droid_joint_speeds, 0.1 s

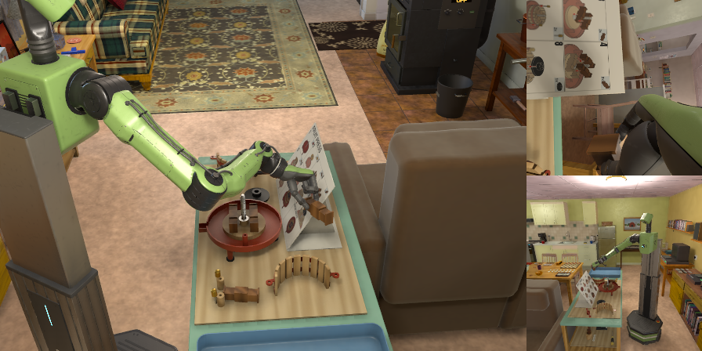R joints -12 57 96 -71 31, 381 -612 275, -29 -62 -73, 90 -44 1, 11, tips 15 28 124, 15 64 125, 7 45 63, -10 43 56. Torso joints 929. Base. Camera -851 -1123 1292, 72 40 -57, 47 -88 -1

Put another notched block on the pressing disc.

[-0.43, -0.02, 0.56, 0.16, -0.12, 1.00, 0.000, 0.000, 0.000, 0.000, 0.000, 0.000, 0.000, 0.000, 0.000, 0.000, 0.000, 0.000, 0.000, 0.000, 0.000, 0.00]
